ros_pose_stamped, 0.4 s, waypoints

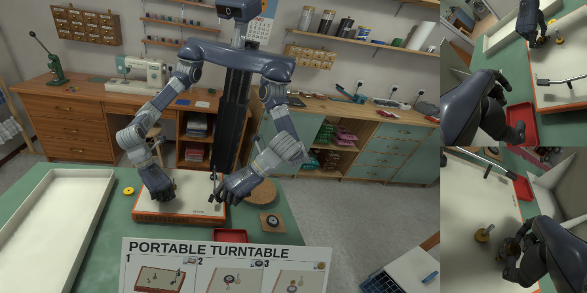R 597 -32 62, 0 -1 -100, 22 97 -1, 14, tips 17 26 107, 18 66 108, 7 44 63, -10 41 56, -22 42 51. L 571 209 152, 0 -1 -100, -65 76 -1, 39, tips 15 -10 115, 15 -84 116, 6 -43 74, -10 -40 66, -21 -39 60. Base. Camera 1001 256 634, -80 -21 -56, -35 93 14
right_pose: {position: {x: 0.5974, y: -0.0322, z: 0.0625}, orientation: {x: 0.112, y: 0.994, z: -0.004, w: 0.003}}
right_gripper: {position: 0.0139}
right_thumb: {thumb_x: 0.0170, thumb_y: 0.0263, thumb_z: 0.1066}
right_index: {index_x: 0.0182, index_y: 0.0663, index_z: 0.1080}
right_middle: {middle_x: 0.0066, middle_y: 0.0442, middle_z: 0.0635}
right_ring: {ring_x: -0.0097, ring_y: 0.0413, ring_z: 0.0562}
right_little: {little_x: -0.0218, little_y: 0.0419, little_z: 0.0512}
left_pose: {position: {x: 0.5706, y: 0.2086, z: 0.1522}, orientation: {x: 0.347, y: -0.938, z: 0.004, w: 0.001}}
left_gripper: {position: 0.0393}
left_thumb: {thumb_x: 0.0149, thumb_y: -0.0095, thumb_z: 0.1147}
left_index: {index_x: 0.0153, index_y: -0.0842, index_z: 0.1156}
left_middle: {middle_x: 0.0064, middle_y: -0.0435, middle_z: 0.0744}
left_ring: {ring_x: -0.0100, ring_y: -0.0401, ring_z: 0.0659}
left_little: {little_x: -0.0211, little_y: -0.0391, little_z: 0.0597}
base: {forward: 0.0000, left: 0.0000, turn_left: 0.000}

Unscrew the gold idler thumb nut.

right_pose: {position: {x: 0.5956, y: -0.0330, z: 0.0628}, orientation: {x: 0.496, y: 0.868, z: -0.001, w: 0.002}}
right_gripper: {position: 0.0141}
right_thumb: {thumb_x: 0.0168, thumb_y: 0.0268, thumb_z: 0.1066}
right_index: {index_x: 0.0172, index_y: 0.0667, index_z: 0.1079}
right_middle: {middle_x: 0.0066, middle_y: 0.0436, middle_z: 0.0718}
right_ring: {ring_x: -0.0097, ring_y: 0.0403, ring_z: 0.0633}
right_little: {little_x: -0.0214, little_y: 0.0396, little_z: 0.0565}
left_pose: {position: {x: 0.5704, y: 0.2084, z: 0.1521}, orientation: {x: 0.347, y: -0.938, z: 0.003, w: 0.001}}
left_thumb: {thumb_x: 0.0149, thumb_y: -0.0094, thumb_z: 0.1147}
left_middle: {middle_x: 0.0063, middle_y: -0.0437, middle_z: 0.0738}
left_ring: {ring_x: -0.0104, ring_y: -0.0402, ring_z: 0.0662}
left_little: {little_x: -0.0208, little_y: -0.0391, little_z: 0.0598}
base: {forward: -0.0001, left: 0.0000, turn_left: 0.000}
